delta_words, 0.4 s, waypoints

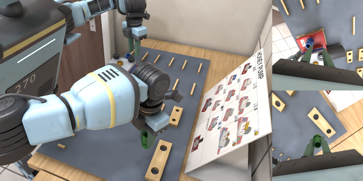R 38 513 420, 0 100 -1, 61 0 -79, 23. L -2 471 877, 0 100 0, 61 0 -79, 33. Base. Camera 626, 1 62 78, 100 -1 0

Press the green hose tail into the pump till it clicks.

R left 77 up 22 away 144 tipaway 0 close 8 L right 0
